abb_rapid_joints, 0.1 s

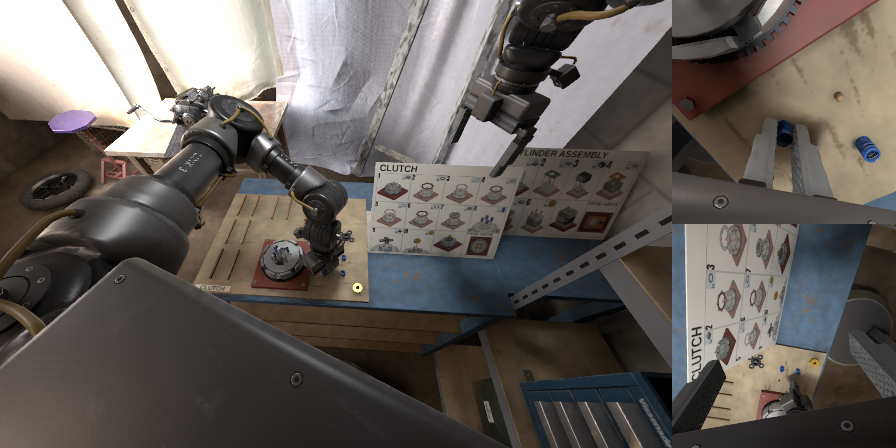R joints 134 -6 -139 73 -49 57 -145, 591 -66 402, 0 0 -100, -71 -70 0, 110. L joints 87 24 -121 119 -63 -18 67, 392 188 36, 0 0 -100, 91 -41 0, 14. Torso joints 780. Base. Head 24 52. Camera 119 31 669, 56 25 -79, 41 -91 0
T_ROB_R: MoveAbsJ [134.2,-5.5,-139.1,73.1,-49.4,56.6,-144.9], vmax, fine, tool0;
T_ROB_R: g_MoveTo 110.0;
T_ROB_L: MoveAbsJ [86.6,24.5,-120.7,119.5,-62.8,-17.8,67.1], vmax, fine, tool0;
T_ROB_L: g_MoveTo 14.0;
Set_torso [780.5];
Set_base [0.0,0.0,0.0];
Set_head [24.0,52.0];

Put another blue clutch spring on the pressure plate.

T_ROB_R: MoveAbsJ [134.3,-5.5,-139.0,73.2,-49.4,56.6,-144.9], vmax, fine, tool0;
T_ROB_L: MoveAbsJ [91.1,24.7,-119.9,123.4,-64.3,-14.8,70.6], vmax, fine, tool0;
T_ROB_L: g_MoveTo 0.0;
